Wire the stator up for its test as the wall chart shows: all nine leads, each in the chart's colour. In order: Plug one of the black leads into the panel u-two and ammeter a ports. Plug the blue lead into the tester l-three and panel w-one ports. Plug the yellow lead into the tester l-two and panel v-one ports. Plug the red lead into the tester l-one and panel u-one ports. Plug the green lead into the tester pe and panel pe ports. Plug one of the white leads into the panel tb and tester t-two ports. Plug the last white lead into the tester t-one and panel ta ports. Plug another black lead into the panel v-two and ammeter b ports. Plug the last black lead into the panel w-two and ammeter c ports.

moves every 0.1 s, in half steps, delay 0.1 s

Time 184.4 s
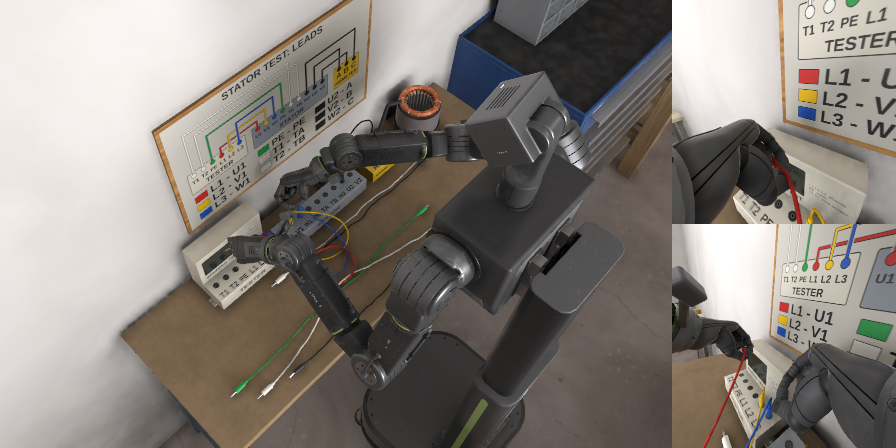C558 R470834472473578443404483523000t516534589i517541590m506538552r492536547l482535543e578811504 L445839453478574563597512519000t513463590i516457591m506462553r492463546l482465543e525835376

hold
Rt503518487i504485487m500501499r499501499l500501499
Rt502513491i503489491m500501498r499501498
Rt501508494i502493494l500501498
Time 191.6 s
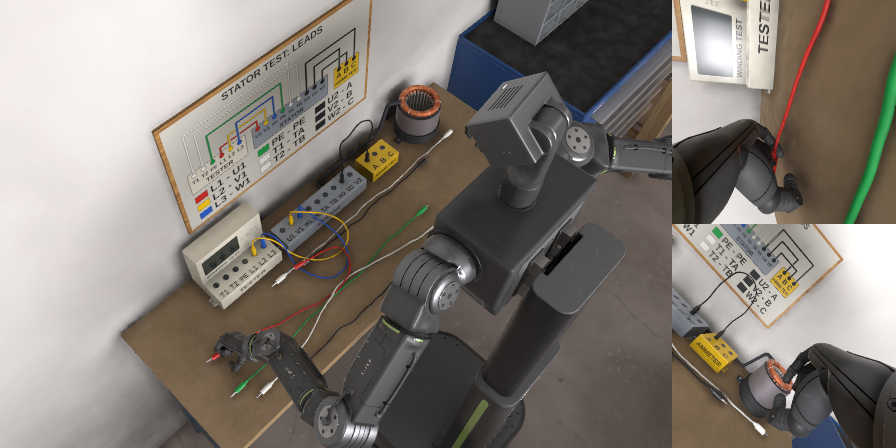C558 R591840528467586539433449555008t514525590i515554592m505536562r492534555l482533550e686786472 L434881393447577465555500417014t514480591i514443591m506464563r492466555l482467550e506808335

L499490498498496504500e497498500
L499482498496492505500
L499474498493490508500i499499500
L502474499493490508500
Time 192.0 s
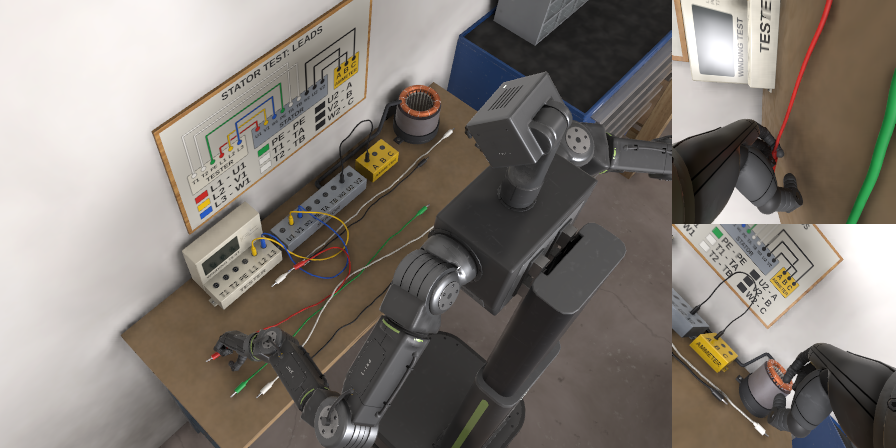C558 R591840528467586539433449555008t514525590i515554592m505536562r492534555l482533550e686786472 L434879393446575463557500418014t514480591i514443592m505463562r492466555l482467550e506808335

hold
hold
L499498498
hold
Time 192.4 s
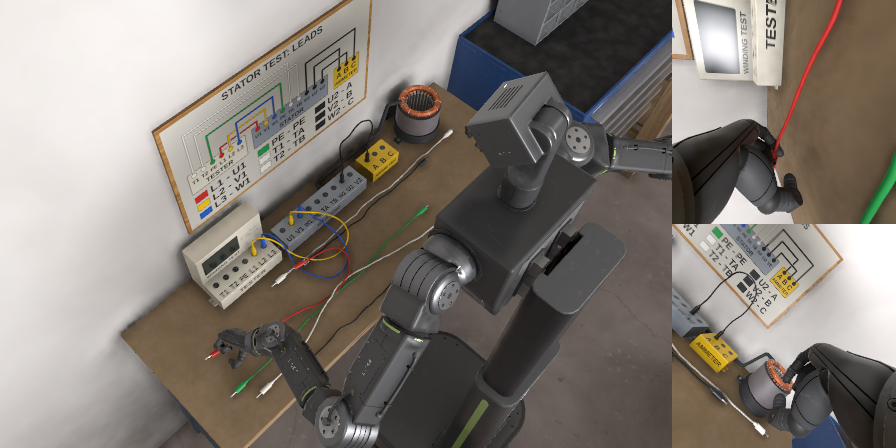C558 R592840528467586539433449555008t514525590i515554592m505536562r492534555l482533550e686786472 L435876392445573458560500420015t514480591i514442592m505463562r492466555l482467550e506809335

Lm500501500
hold
hold
hold
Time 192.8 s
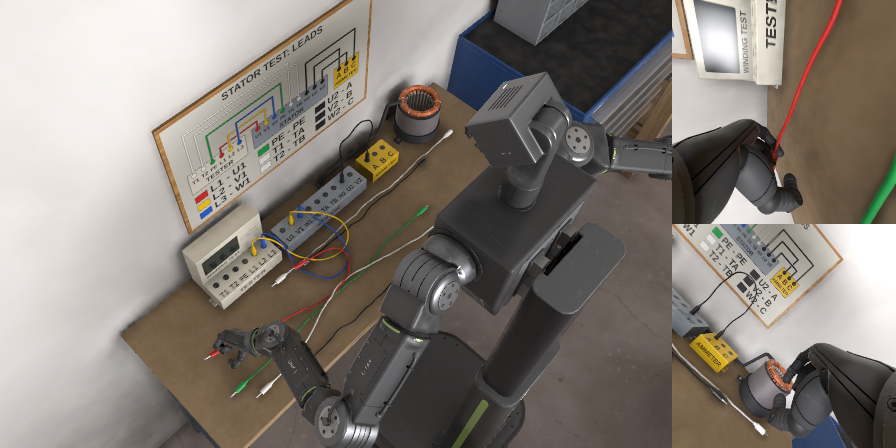C558 R591840528467586539433449555008t514525590i515554592m505536562r492534555l482533550e686786472 L434876392445572458560500420014t514480591i514442592m505464562r492466555l482467550e506809335

hold
L500502500t499502500i499498499m501500500
L500506500t499508500i498492499
L501508502t498512502i497484501m500499500
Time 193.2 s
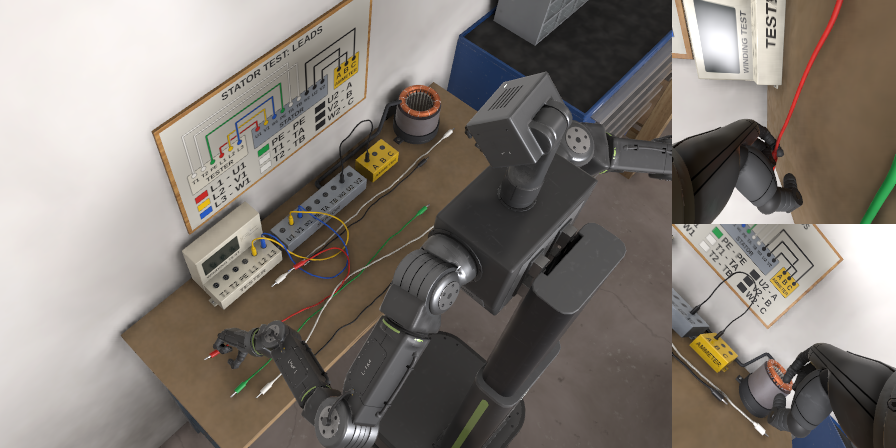C558 R591840528467586539433449555008t514525590i515554592m505536562r492534555l482533550e686786472 L434876392445572458560500420015t514480591i514441592m505464562r492466555l482467550e506809335

L503506500t499513505i497481504
L502506499i499491504
L502506499i500499502
L498506501i501504501
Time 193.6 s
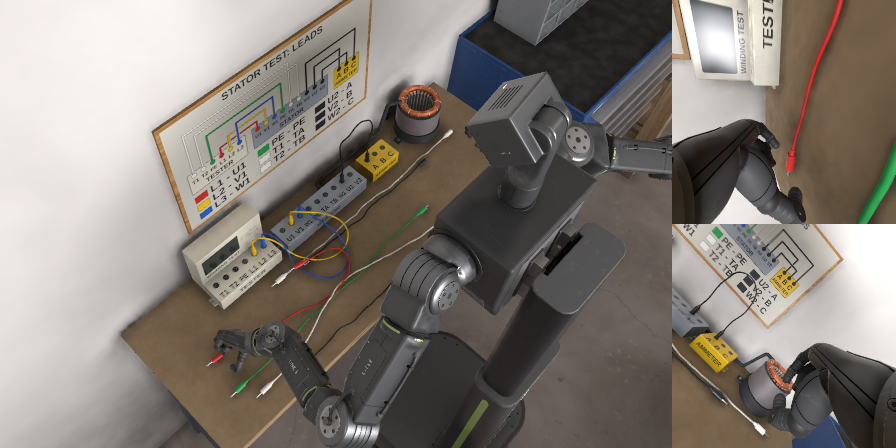C558 R591840528467586539433449555008t514525590i515554592m505536562r492534555l482533550e686786472 L435877392445572458560500420038t512493595i511423595m505463562r492466555l482467550e507810335

hold
L497502502
L498500504
L496496505
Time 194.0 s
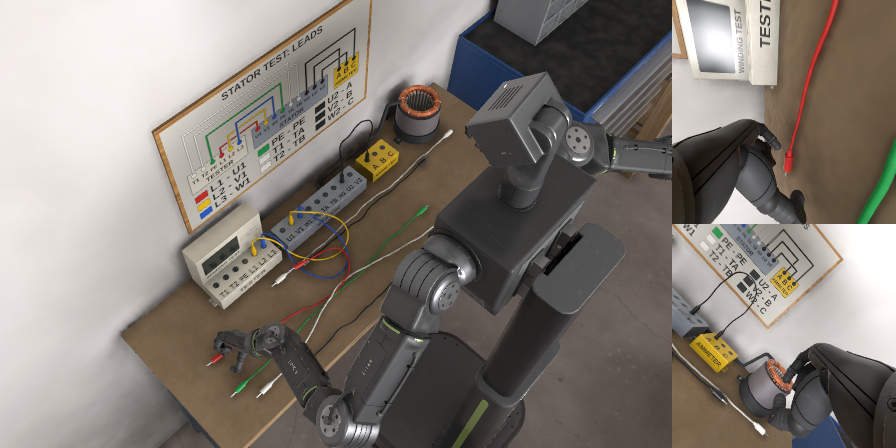C558 R591840528467586539433449555008t514525590i515554592m505536562r492534555l482533550e686786472 L434878393445572458560500420038t513495596i512427596m505463562r492466555l482467550e507810336

L496492505
L495488504
L497486502
hold
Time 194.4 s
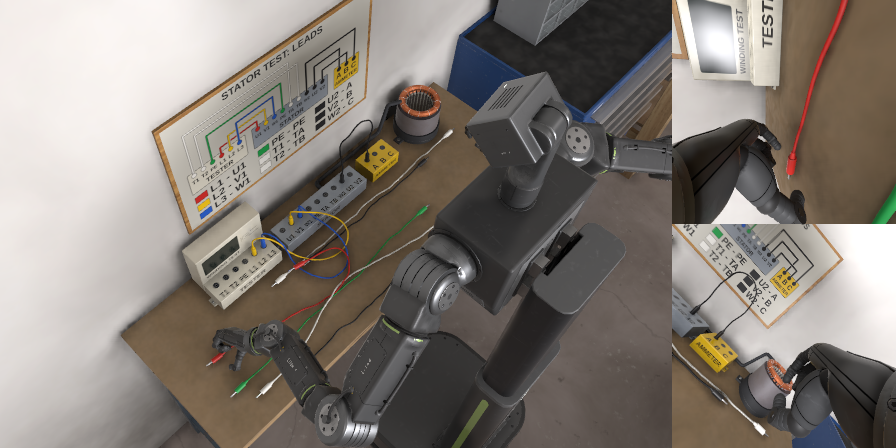C558 R591840528467586539433449555008t514525590i515554592m505536562r492534555l482533550e686786472 L433878393445572458560500420038t513495596i512427596m505463562r492466555l482467550e506810336

hold
L500498500
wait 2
L497500500t500496495i500505495
Lt501489495i501511496
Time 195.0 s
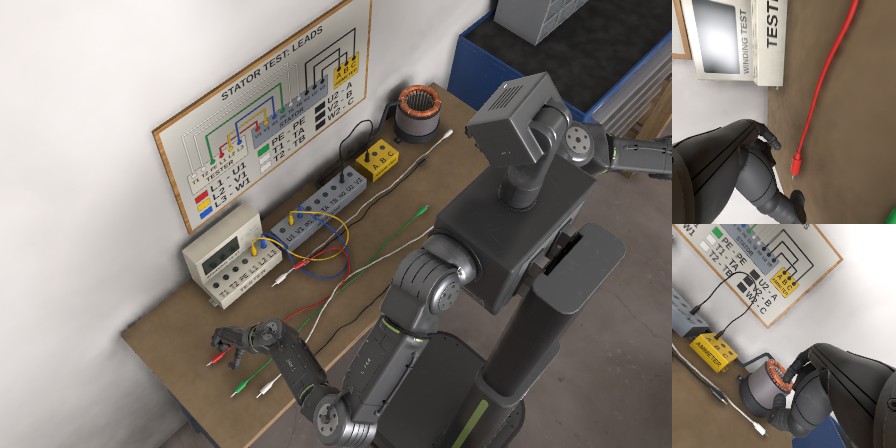C558 R591840528467586539433449555008t514525590i515554592m505536562r492534555l482533550e686786472 L433876394445572458560500420038t513495596i512427596m505463562r492466555l482467550e505809336

L496500501t501489496i502511497
L496498501501500502500t501489498i501509499
L494498502t501489499
L493498501i501505500
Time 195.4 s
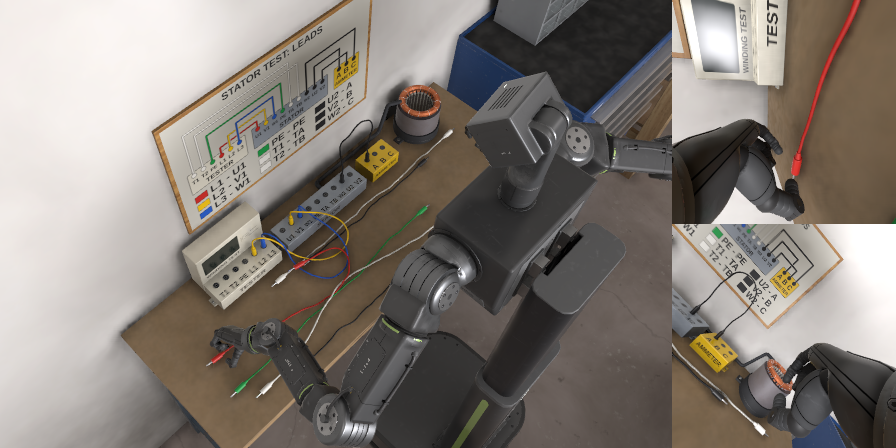C558 R591840528467586539433449555008t514525590i515554592m505536562r492534555l482533550e686786472 L432876394445572458560500420020t514484591i514438592m505463562r492466555l482467550e505810337

Li501505500
L496500501t500499500i500503500
L496500501t500501499i501507498m500500499r500500499l501500499
L496500501t500504500i500502500m500501500r499500500l501500500
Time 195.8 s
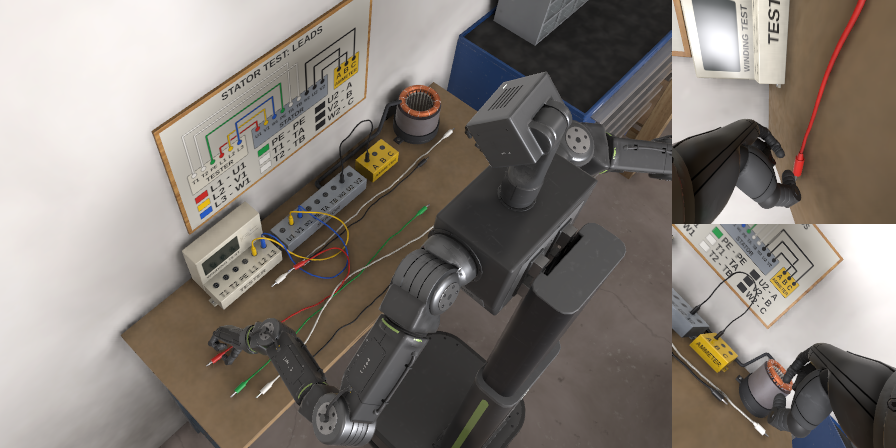C558 R591840528467586539433449555008t514525590i515554592m505536562r492534555l482533550e686786472 L431876394445572459560500420010t514476590i515444592m505463562r492466555l482467550e505810337

L496500501t501500500i500501500r500500501
L496500501t501491497i501508497m500500499r500500499l500500499
Lt500499500i500499500m500499500r501500500l500501500
Lt500500501
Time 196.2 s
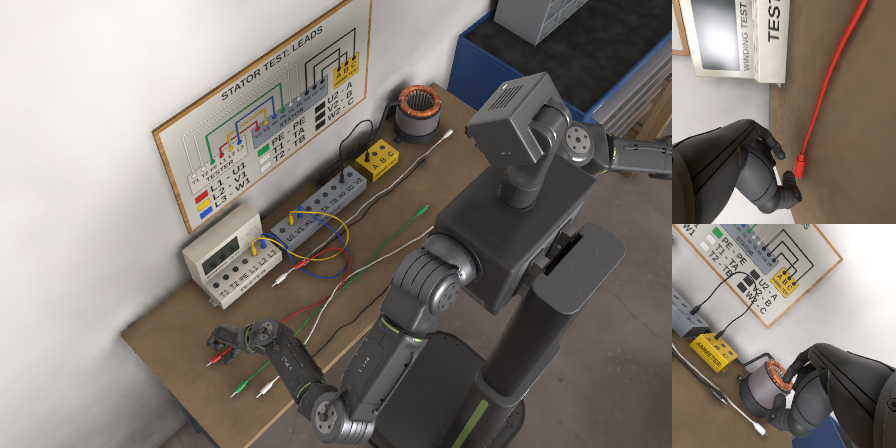C558 R591840528467586539433449555008t514525590i515554592m505536562r492534555l482533550e686786472 L430876394445572459560500420007t515475590i515448591m505464562r492466555l482467550e505810338

L500498500i499495502m500500501r500500501l500500501
Lt500501501
hold
L500502500
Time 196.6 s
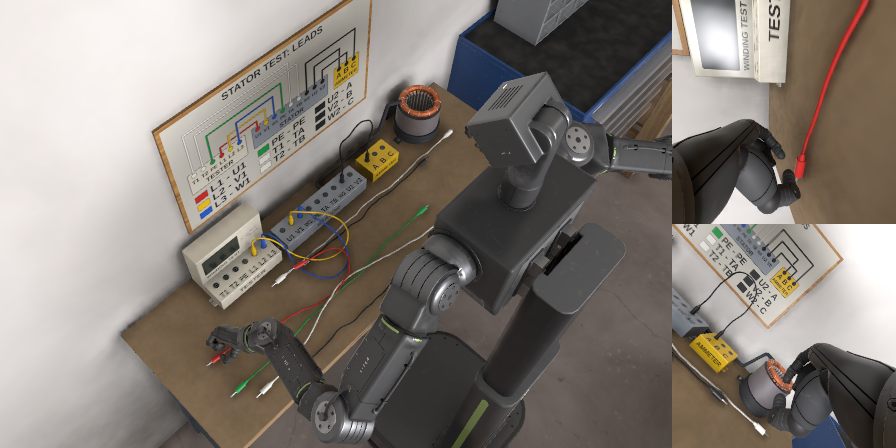C558 R591840528467586539433449555008t514525590i515554592m505536562r492534555l482533550e686786472 L430876394445572459560500420008t515475591i515446592m505463562r492466556l482467550e504810338

L500514500
L499526498
L502530499
L502528499
